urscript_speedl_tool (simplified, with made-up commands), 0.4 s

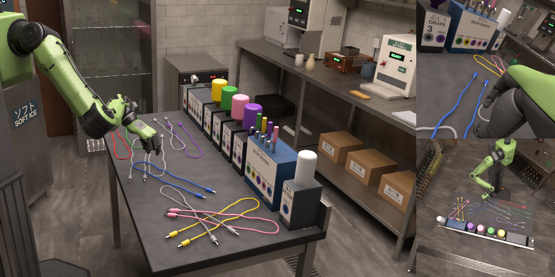R -190 724 1408, 20 98 4, 82 -15 -55, 17, tips 16 25 124, 15 69 125, 6 43 75, -10 40 66. Base. Camera 845, 2 42 91, 100 -4 0

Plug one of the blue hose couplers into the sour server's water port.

speedl(in_tool([0.023, 0.116, 0.023, -0.28, 0.18, 0.62]), a=5)
rq_move(211)
set_thumb([0.000, 0.000, 0.000])
set_index([0.000, 0.000, 0.000])
set_middle([0.000, 0.000, 0.000])
set_ring([0.000, 0.000, 0.000])
set_base([0.000, 0.000, 0.000])
